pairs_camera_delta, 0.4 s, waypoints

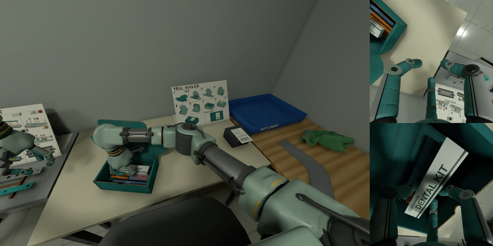R -265 223 577, 0 76 65, -9 64 -76, 36, tips 0 -35 147, 15 15 143, -15 15 143. L -527 148 445, -1 76 65, -35 60 -71, 44, tips 0 30 146, 26 -15 147, -26 -15 146. Base. Camera 1413, 0 -76 -65

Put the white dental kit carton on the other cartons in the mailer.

R: position x=-1 y=+19 z=+16 rotation rx=+0.2 ry=-0.4 rz=-0.3 grip=-15 thumb thumb_x=+0 thumb_y=+15 thumb_z=-4 index index_x=-3 index_y=-8 index_z=-3 middle middle_x=+4 middle_y=-9 middle_z=-3 | L: position x=+0 y=+0 z=+0 rotation rx=+0.2 ry=+0.7 rz=+0.5 grip=+1 thumb thumb_x=+0 thumb_y=+0 thumb_z=+0 index index_x=+0 index_y=+0 index_z=+0 middle middle_x=+0 middle_y=+0 middle_z=+1 | base forward=+0 left=+0 turn_left=+0.0
